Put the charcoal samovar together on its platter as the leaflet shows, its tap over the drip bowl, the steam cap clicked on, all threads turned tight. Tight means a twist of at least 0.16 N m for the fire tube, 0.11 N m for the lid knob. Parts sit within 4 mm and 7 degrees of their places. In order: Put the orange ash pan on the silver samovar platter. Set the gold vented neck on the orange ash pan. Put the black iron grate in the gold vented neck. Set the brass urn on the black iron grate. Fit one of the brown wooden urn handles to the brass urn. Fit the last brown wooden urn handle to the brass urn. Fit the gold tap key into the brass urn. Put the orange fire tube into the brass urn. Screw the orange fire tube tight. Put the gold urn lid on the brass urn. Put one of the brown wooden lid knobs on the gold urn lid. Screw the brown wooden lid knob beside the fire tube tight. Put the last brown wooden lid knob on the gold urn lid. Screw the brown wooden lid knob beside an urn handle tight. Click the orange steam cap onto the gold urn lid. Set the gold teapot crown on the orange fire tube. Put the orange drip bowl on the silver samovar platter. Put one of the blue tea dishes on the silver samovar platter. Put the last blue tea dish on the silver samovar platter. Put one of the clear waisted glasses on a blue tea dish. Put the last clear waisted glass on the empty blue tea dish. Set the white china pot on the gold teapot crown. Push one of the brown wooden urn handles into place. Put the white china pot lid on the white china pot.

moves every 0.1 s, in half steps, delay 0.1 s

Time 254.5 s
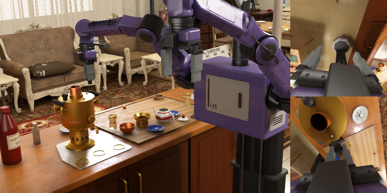C517 R433614700500600500454500589024e503554653 L522570522500600500432500573094e583557561

R487482463500488500500
R482486453500486500500
R485502457500488500500
R490516471
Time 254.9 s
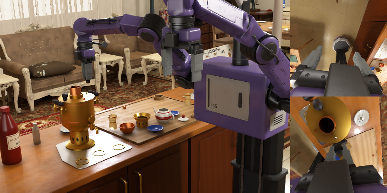C517 R432612695500600500449500586024e504553652 L522569523500600500432500573094e583557561

R495524486
R498522496
R500514500
hold
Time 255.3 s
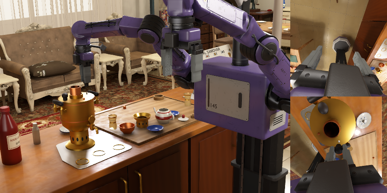C517 R430615692500600500446500584024e503554651 L522569523500600500432500573094e583557561

hold
hold
hold
R500500500500498500500
hold
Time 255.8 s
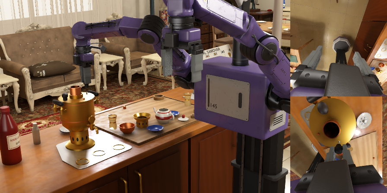C517 R431616692500600500447500585024e503554651 L522569522500600500432500573094e583557561

hold
hold
R500502500
R500506500
R500510500e495508492
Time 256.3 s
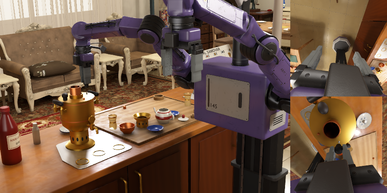C517 R430616692500600500446500584024e503554651 L522569522500600500432500573094e583557561

R500512502
R500514502
R500514502
R498514502
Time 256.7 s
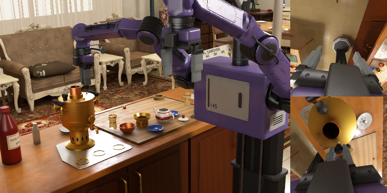C517 R430618692500600500446500584024e503556650 L522569523500600500432500573094e583557561

R498514500
R500514500
R500514500
R500514500
